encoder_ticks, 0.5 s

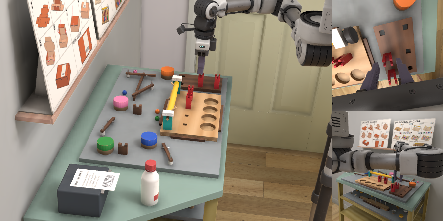R joints 71 93 -81 127 -82 95 -133, 619 -46 98, 0 0 -100, 18 -98 0, 38. Torso joints 617. Base. Camera 226 1707 953, 24 -83 -50, -95 -31 4
2851,3109,1128,3489,1114,3130,530,38,617,0,0,2048

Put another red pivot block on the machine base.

2857,3077,1069,3499,1058,3100,537,38,616,0,0,2048
